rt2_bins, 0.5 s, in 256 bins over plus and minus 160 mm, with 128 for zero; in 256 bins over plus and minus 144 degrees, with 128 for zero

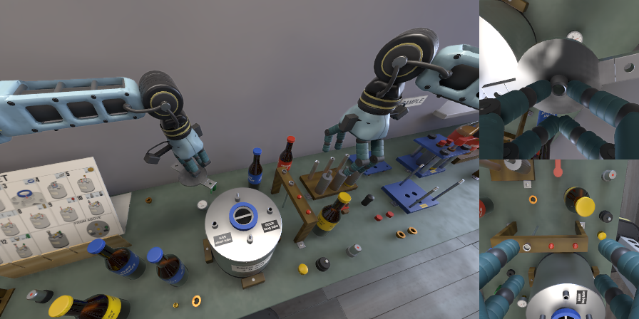R 435 -258 1073, 0 0 -100, -97 -26 0, 67, tips 19 -42 131, 19 42 131, -19 41 131, -19 -42 131. L 458 121 1013, 11 -9 -99, 71 70 1, 10, tips 18 13 130, 19 -14 130, -19 -5 130, -19 5 130. Base. Head 0 45. Camera 135 0 1367, 70 0 -71, 0 -100 0

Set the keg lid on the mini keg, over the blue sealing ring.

0 128 128 128 128 128 128 101 128 128 128 128 128 128 128 128 128 128 128 128 73 49 126 128 128 102 255 128 129 129 128 128 128 128 128 128 128 128 128 128 128 128 128 128
